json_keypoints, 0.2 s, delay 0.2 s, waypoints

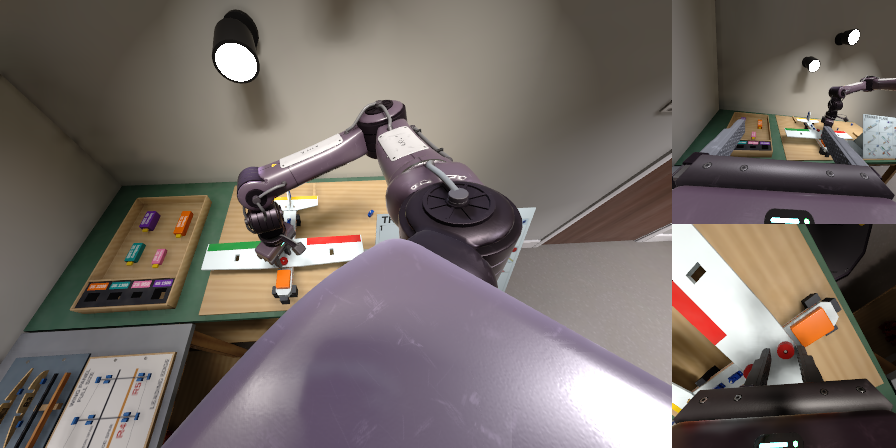R 410 -208 110, 0 0 -100, -15 99 0, 37. L 449 398 402, 48 -88 -7, -87 -48 11, 110. Base. Head -53 55. Camera 98 -56 728, 34 -46 -82, -80 -60 0
{"right": {"points": [409.4, -207.5, 230.5, 414.0, -235.8, 110.5, 405.7, -179.5, 110.4]}, "left": {"points": [392.0, 503.7, 410.4, 392.4, 367.3, 408.9, 505.6, 429.7, 395.2]}, "base": [0.0, 0.0, 0.000], "head": [-0.930, 0.958]}

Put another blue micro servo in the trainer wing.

{"right": {"points": [404.4, -260.2, 254.0, 420.2, -285.0, 134.2, 399.3, -232.1, 134.1]}, "left": {"points": [391.8, 503.7, 410.4, 392.3, 367.3, 408.8, 505.5, 429.7, 395.3]}, "base": [-0.7, -0.5, 0.000]}
